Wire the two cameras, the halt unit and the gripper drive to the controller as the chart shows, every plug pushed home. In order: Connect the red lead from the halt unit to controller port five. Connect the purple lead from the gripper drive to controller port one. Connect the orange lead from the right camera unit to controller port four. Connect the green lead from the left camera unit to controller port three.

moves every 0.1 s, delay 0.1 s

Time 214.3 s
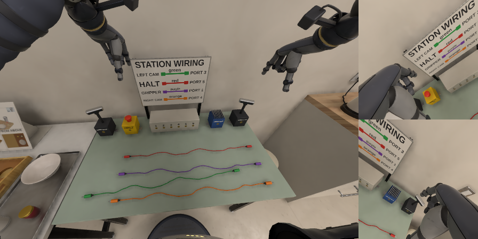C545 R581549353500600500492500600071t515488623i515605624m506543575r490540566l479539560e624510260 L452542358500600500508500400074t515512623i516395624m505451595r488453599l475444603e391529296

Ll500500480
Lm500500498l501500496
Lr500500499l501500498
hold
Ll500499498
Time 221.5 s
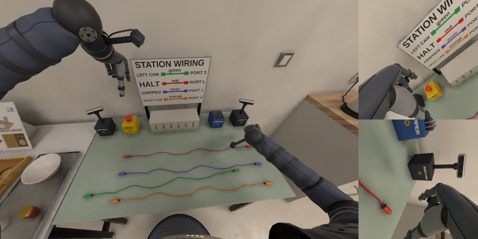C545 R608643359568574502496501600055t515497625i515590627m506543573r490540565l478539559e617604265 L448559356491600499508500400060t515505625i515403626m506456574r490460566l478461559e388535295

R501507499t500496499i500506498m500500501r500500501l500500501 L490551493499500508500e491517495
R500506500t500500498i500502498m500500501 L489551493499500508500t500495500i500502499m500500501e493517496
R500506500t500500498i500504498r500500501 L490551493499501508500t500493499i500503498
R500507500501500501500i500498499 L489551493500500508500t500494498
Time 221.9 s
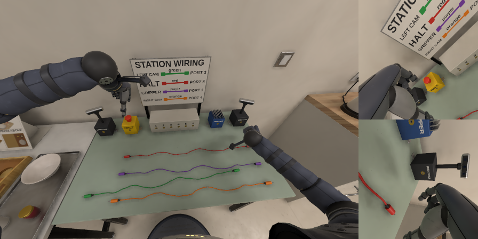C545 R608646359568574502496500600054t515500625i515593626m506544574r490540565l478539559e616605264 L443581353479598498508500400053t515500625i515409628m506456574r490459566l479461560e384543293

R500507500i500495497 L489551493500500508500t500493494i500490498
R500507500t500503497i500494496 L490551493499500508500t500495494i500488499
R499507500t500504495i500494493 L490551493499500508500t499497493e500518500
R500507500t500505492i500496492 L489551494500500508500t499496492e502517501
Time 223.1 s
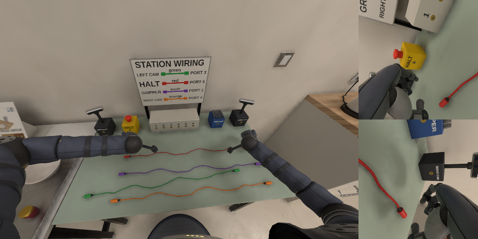C545 R608655359567574503496500600026t516518607i516575608m506544574r490540566l478539559e614608263 L428646345445583496507500400024t517473605i515412628m506456573r490459564l479461558e387571294

R499505500i501495500 L487530492499500511500t500502501i500500493r500500502e511514505
R500504500t501503500 L490520494500500509500i500506490
R500502500t500502500 L495509497500500505500t500499500i500511483
L499502499i501510486
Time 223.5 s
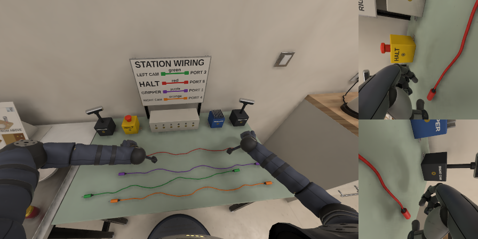C545 R608657359567574503496500600019t517522606i517569608m506544574r490540566l478539559e613609263 L423657341433574495507500400024t517475606i515416619m506456574r490460566l479461560e391578296

Ri500497499 Lt500501500i501510492
Rt500507498i501491497m500500498r500500498l501500498 Lt500502500i502509498
Rt500502500i500498500m501500500r500500501l501500500 Li501505500
Ri499503501m500500501r500500501 Li500504500
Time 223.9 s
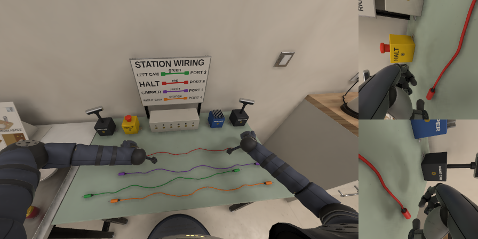C545 R608657359567574503496500600012t517526605i518564606m506544573r490540565l479539559e613609263 L423657342433574495507500400018t517476606i517429608m506456574r490460566l479461560e391578296

Rl500500501 Lt500498500i500504499r500500499
R500501500 L500502500t500498500i500501500r500500499
R501508499500497500500i500501500 L499509499500499500500t500495499i501506498m500500499l500500499
R501515498500494500500i500499500 L499515498500497500500t500493498i501507498m500500497r500500497l500500497
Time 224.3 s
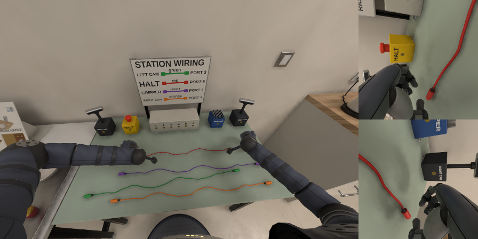C545 R608657359567574503496500600015t517525606i517569608m506544575r490540566l479539560e613609263 L423657342433574495507500400016t517475606i517432607m506456574r490460566l479461560e392578296

R501516498t500501500 L500515498t500499500i500501500m500501500r500500501l501500500
R500513499500498500500t501500500 L501512499t500503501i499497502m500500501l500500501
R500510500t501503499i501497499m500500499r500500499l500500499 L500510500t500503502r500500502
R500509499t501500500i500499500r500500499l501500500 L500509500t500501501
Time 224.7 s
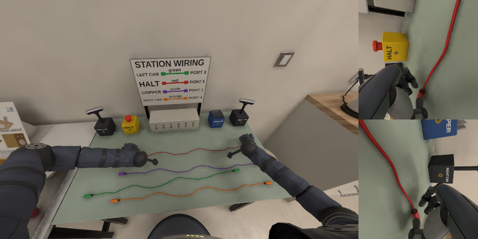C545 R608663359567574507490500600015t517526606i517568608m506544575r490540566l479539560e613609261 L423663341433574493510500400013t517473606i517434607m506457574r490460566l479461559e393582296

Rt500504499i500496499m500500499l500500499 L500506499i500499500
R500502500t500500501i500501501m500500501r500500501l500500501
Rm500500501 Lt501500500
Rt500502501i500497501 Lt501496500i501504500
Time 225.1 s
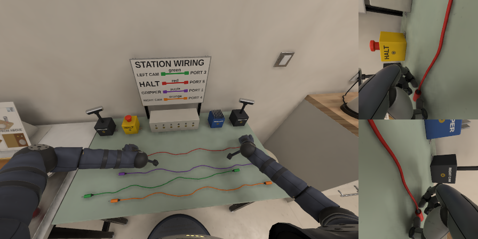C545 R608665359567574507490500600011t517528606i518566607m506543574r490540566l479539559e613610261 L423665341433574494510500400013t517473606i517433608m506456574r490460566l478461559e394584296

Rt500504500i500496500 Lt501495500i501505500
Ri500495500
Rt501504500i501495500 Li500505500
Ri501495500 Li500505500
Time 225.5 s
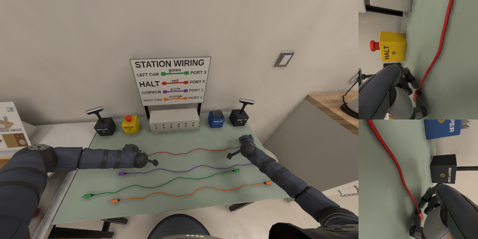C545 R608665359567574507490499600006t517532606i518563608m506543574r490540566l479539560e613610261 L423665341433574494510500400007t517469606i518437608m506456574r490460566l478461559e394584296

Ri500495500 Lt500499500i500505500
Rt500502500i500498500 Lt500498500i500505500
Rt500501499i500497499m500500499r500500499l500500499 Lt500497500i500505500
Rt501505497i501494497m500500497r500500497l501500497 Lt500499499i500502499
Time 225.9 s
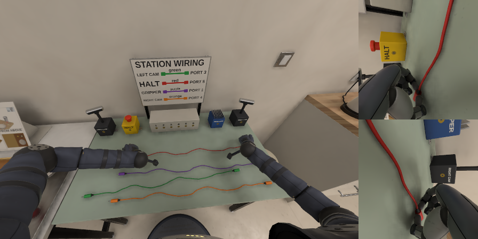C545 R608665359567574507490499600003t517534606i518559608m506543574r490540566l479539560e613610261 L423665341433574494510500400003t517467606i518441608m506456574r490460566l478461559e394584296

Rt501508495i502490494 Lt501495497i501505497m500500498r500500498l501500498
Ri502491495m500500497r500500497l501501497 Lt502491495i502509495m500500497r500500497
Rt501510496i502489495m500500497r500500497l501500497 Lt502490495i502509495m500500497r500500497l501500497
Rm500500497r500500497 Lt501489495i502511495m500500497r500500497
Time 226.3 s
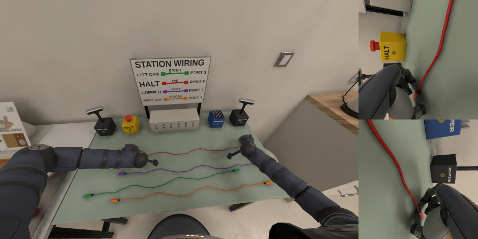C545 R609665359567574507490499600002t518534605i518559607m506543571r490540563l479540556e613610261 L423665341433574494510500400002t518466606i519442607m506456572r490460564l479461558e394584296

Rm500500497r500500497l500500498 Lm500500497r500500497l501500497
Rt501510495m500500497r500500497l500500498 Lm500500497r500500497
Lm500500497r500500497l500500498
Rm500500497r500501497l500501498 Lm500500497r500500497l500500498
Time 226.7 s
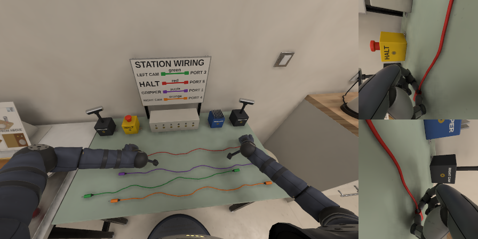C545 R608665359567574507490499600002t518534606i518559608m506544567r490540559l479539554e613610261 L423665341433574494510500400002t517466606i518442608m506456568r490460560l479461555e394584296

R500501499
R500498499 L499498500m500500497r500499498l500499498
R500493499m500501498r499501499l500501499 L499493500499501501500
R500482500499495499500t501508496i502491495 L500482500498505502500t501491496i502509495m500499498e494486501
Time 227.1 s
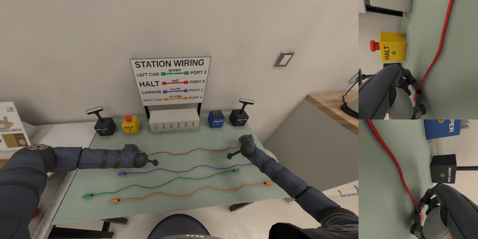C545 R608664359567574507490500600002t518534606i518558608m506544564r490541557l479541552e613610261 L423664341433574493510500400002t517466606i518442608m506456565r491460558l479460552e394583296

R499474499499490498500t500505498i501494497r500501499l500501499 L500474499497510502500t501495497i501506496m500499498r499499499l500499499e489479500
R493473499498485498500m500501499r500502499 L500476501496514503500t501496498i501505497e487478498
R484477500497483497500t500504498i501495497 L499482503495516503500r499499499l500499499e487481496
R471485503497482497500 L499488506495518503500r500498499e490482497
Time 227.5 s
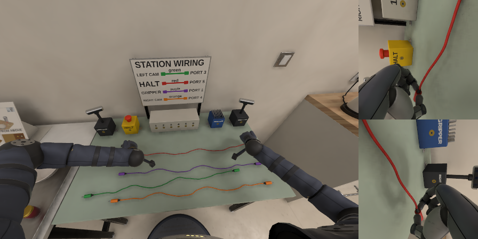C545 R606655359567572516474503597003t518534606i518558608m506545562r490543556l478542551e619604260 L422655342430571501494495400003t518467606i518442608m506455562r490459557l478459551e390577296

R459494504497482497500 L498493507495518503500
R452498504497482498500 L498496508495518504500
R451499505497482498500 L498498508495518504500
R451499505498482497500 L498498509495518503500
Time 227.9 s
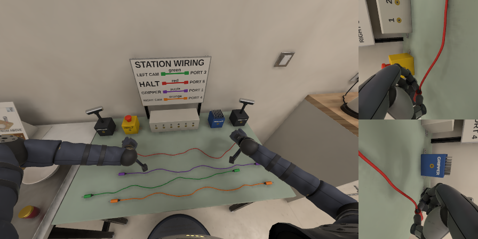C545 R589651361564571530450508586003t518534606i519558608m506545562r490543556l478542551e619602262 L422652345428568515468487406003t518467606i519442608m506455562r490457556l478459551e386570294

R450500505497482497500 L498499509495517503500t500495498
R450500505497482497500 L498499509495517503500t500494497i501507496e490496490
R451500505497482498500 L497500509495518503500t500493497i501508496
R451500505497482498500t500506497i501493496 L497500509495518503500t500494497i501507496
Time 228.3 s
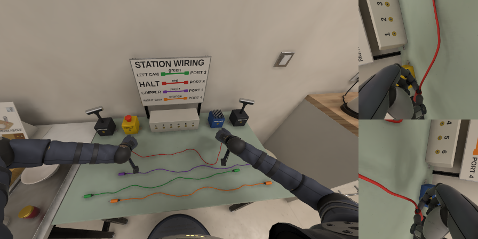C545 R567651364558569544430514570003t518534606i519558608m506545562r490543556l478542551e613606269 L421652349430566528446478418003t518467606i518442608m506455562r490457556l478459551e382566291

R451499505497482498500t501504498i501494497e485503522 L497499509495518503500t500493497e493493493
R451500505498482498500t500506497i501493496e484502523 L498500509495518503500t500492496i502509495e492497491
R452500505498482497500t501507497e482503523 L497500510495517503500t500490495e493495493
R451500505497482497500t501508496i502491495 L497501510495517504500i502511494e495495495
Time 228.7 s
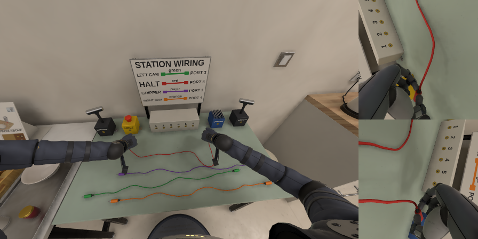C545 R546652366547569555415520548003t518534606i518558608m506545562r490543556l478542551e607608278 L420652354436565541428469437003t518466606i518442608m506455562r490457556l478459551e379564287

R451499505497482498500t501509496 L497500511495518504500e496494496
R451499506497482498500t501510495i502489494 L497501512495518503500e498491499
R453500506497482497500 L497501513495518503500t501489495e501489503
R459501510497482497500t501511495 L497502514495518503500e503491505
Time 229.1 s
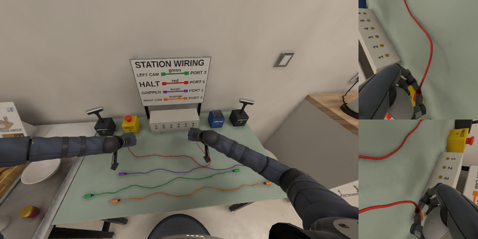C545 R525651369535569563406525524003t518534606i518558608m506545562r490543556l478542551e597609289 L419652359445565552417461460003t517466606i518442608m506455562r490457556l478459551e377561286

R467503515497482498500 L497503516495517503500t501491495i502510494e507489510
R480505521497483498500 L497505519495516503500t501489494i502511493e512489515
R491507524497485499500 L497505522495515503500t501491495i502509494e518487521
R498506521498489499500 L498505520497511502500t501492496i502508495
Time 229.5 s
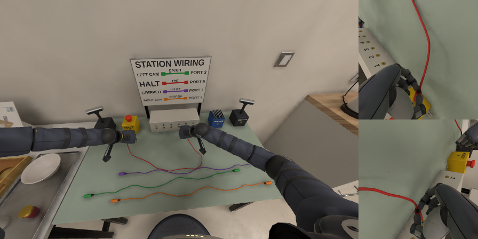C545 R512653376521571567405530498003t518534606i518558608m506545562r490543556l478542551e589606299 L419654367456567560412455484003t518466606i518442608m506455562r490457556l478459551e381557290

R500505514499493499500 L498503515498507502500t500496498i501505497
R500501507t500510495i502490494 L498501507499504501500
Rt500506497i502493496 L499499503
Rt500505498i501494497
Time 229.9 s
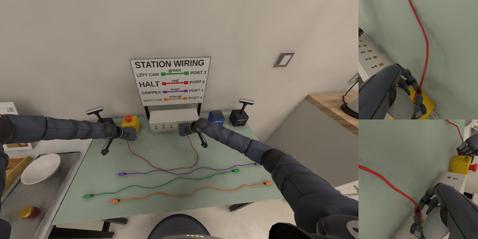C545 R511655382516572568406531490003t518534606i518558608m506545562r490543556l478542551e586602304 L418655372460568562412453494003t518467606i518442608m506455562r490457556l478459551e388552297

hold
hold
hold
R501501501499498500500e501500500 L501500500504502500500e487515488
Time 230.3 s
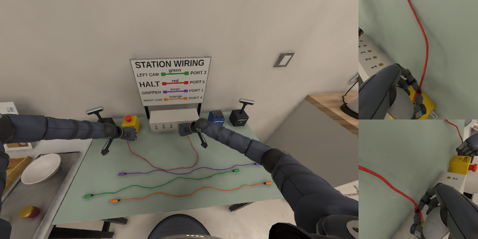C545 R512655382516572568405531490003t518533607i518558608m506545562r490543556l478542551e586602304 L418655373460568562412453494003t518467606i518442608m506455562r490457556l478459551e388551298

R501502502499497500500e500498502 L500500501507503501500e480525481
R500501504 L497500502505502501500i501506497e486519485
R499499504 L499498504i501505497
R500500504 L500500504
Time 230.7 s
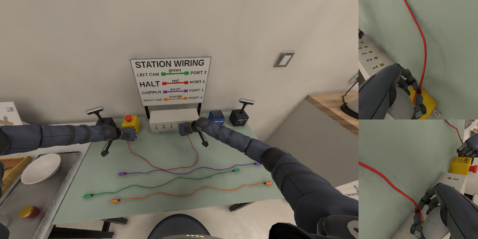C545 R512655383514572568406531487003t518533607i518558608m506545562r490543556l478542551e587602305 L418655374461563567412453493003t518467606i518442608m506455562r490457556l478459551e383558293

R500500504 L501500504e501504501
R499500503 L501501504e500504499
R498500503 L500501503e500506499
R499501504 L500500504e500503499
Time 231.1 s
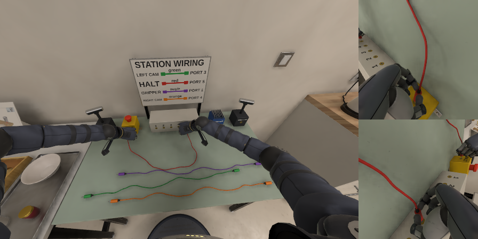C545 R511655384514572567406531487003t518533607i518558608m506545562r490543556l478542551e585602305 L418655375461563567412453494003t518467606i518442608m506455562r490457556l478459551e383560293

R500501504 L499500504e501502501
R500500505 L500499506e502501502
R500499505 L500499506t499495498i501506497e502501502
Lt499494497i502507496e502500502
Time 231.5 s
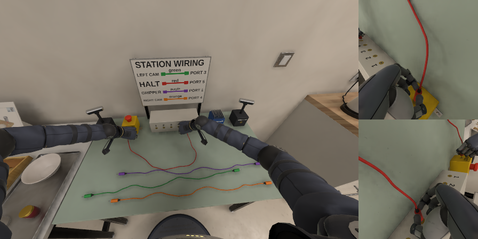C545 R511656386514572567406531487003t518533606i518558608m506545562r490543556l478542551e584601307 L418655377461563567412453494003t518467606i518442607m506455562r490457556l478459551e383561294

Rt500507497i502493496 Lt499492496i502508496
Rt500508496i502492495 L500499504t499491496i501509496
Rt500509496i502491495 Lt499490495i501510495
Rt499510495i501490494 Lt500494497i501507496
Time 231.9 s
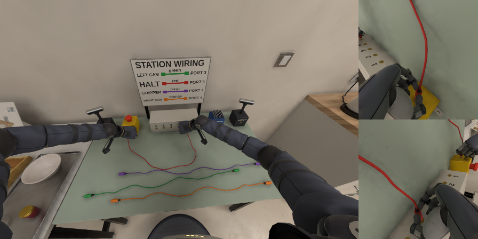C545 R511656386514572567406531487003t518534606i519558608m506545562r490543556l478542551e584601307 L418655377461563567412453494003t517466606i518442608m506455562r490457556l478459551e384561294

Rt499511495i501489494 Lt500493496i502509495
Rt500514493i502487492m500500501 Lt500489495i502511494m500500501
R499501504504498501500t502521488i505480487r500500501l500500501 L499500502t501482490i503517489r500500501l500500501
R498501505508497502500t502523486i505478485 L499501503t502478486i504521485
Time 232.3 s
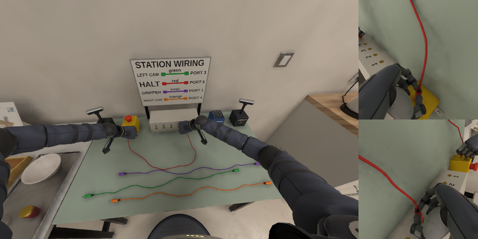C545 R511656386514572568406531487003t518534606i519558608m506545563r490543556l478542551e584601307 L418655378461563567412453494003t517466606i519442608m506455563r490457556l478459551e384561294

R499501505507498501500 L500500505t503478486
R500500506t501524485i505478484r500500499l500500499 L500500507t503477486i505522485r500500499e501503500
R500499508 L499500508l500500499e502504502
R500499509 L499502507t502477485e503503503
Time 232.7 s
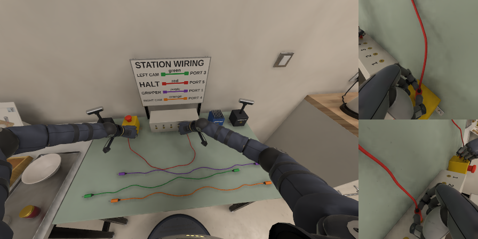C545 R510656388511567573406531487003t519534607i519558608m506545563r490543556l478542551e584602306 L417655379461563567412453494003t518466607i518442608m506455563r490457556l478458551e384561295

R501500510 L499500508e502504502
R500500511 L498501508e501502500
R500500510 L498501508e502502502
R501500510 Le501501501
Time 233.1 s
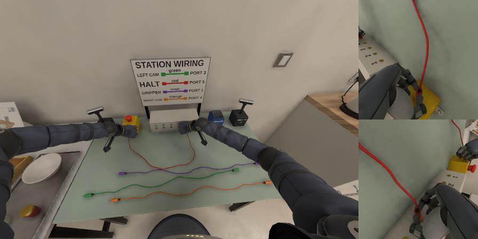C545 R510656389511567573406531487003t519533607i519558608m506545563r490543556l478542551e584602307 L417655380462563567412453494003t518466607i518442608m506455563r490457556l478458551e385563296

hold
hold
R500499510
L498501508
